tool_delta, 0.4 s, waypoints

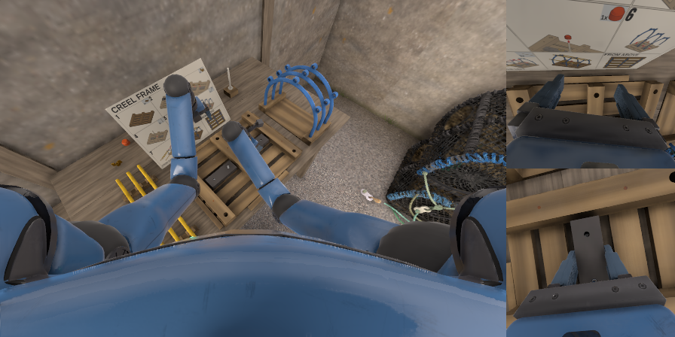R 9 685 471, 36 87 35, 70 0 -71, 50. L -236 592 524, 0 97 23, 81 -13 57, 94. Base. Head 0 63. Camera 725, 0 89 45, 100 0 0

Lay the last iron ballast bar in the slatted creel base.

R497500503502501500517 L499500499 B500500500 E499500
